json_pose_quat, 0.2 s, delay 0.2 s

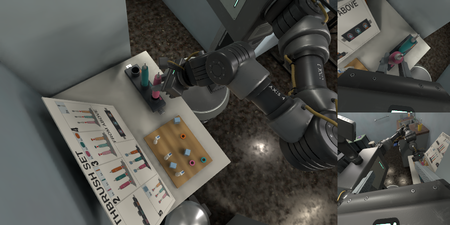R 350 -138 1288, -28 89 -35, 96 29 -5, 110. L 483 206 930, 43 -41 -81, -70 -72 0, 26. Base. Camera 643 472 1500, -25 -26 -93, -90 43 12
{"right": {"position": [0.350, -0.138, 1.288], "rotation": [0.468, -0.501, -0.652, -0.325], "gripper": 0.110}, "left": {"position": [0.483, 0.206, 0.930], "rotation": [0.117, 0.880, -0.357, 0.290], "gripper": 0.026}, "base": [0.000, 0.000, 0.000]}

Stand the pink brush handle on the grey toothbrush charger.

{"left": {"position": [0.484, 0.206, 0.914], "rotation": [0.117, 0.880, -0.357, 0.291], "gripper": 0.000}}
